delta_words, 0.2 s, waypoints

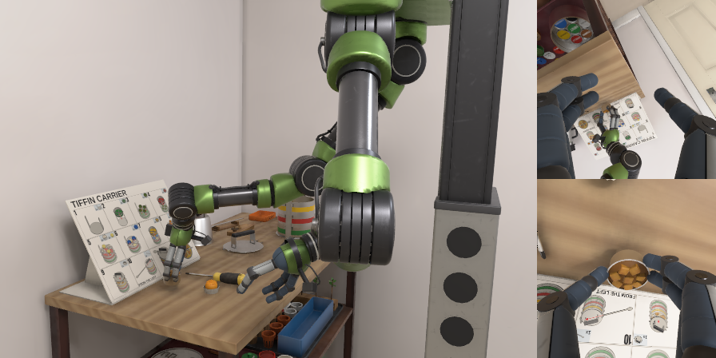R -257 467 1265, -19 98 1, -7 0 -100, 42, tips 0 -30 145, 12 27 146, -12 32 147. L -18 391 954, -65 72 23, -66 -40 -64, 66, tips 0 42 146, 12 -41 147, -12 -40 147. Base. Camera 1342, 0 15 99, 100 -2 0

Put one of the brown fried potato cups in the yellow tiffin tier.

R right 23 up 19 away 56 cw 5 close 15t500507498i500496499m500490498 L right 0 open 1t500500500i500500500m500500500 B500500500
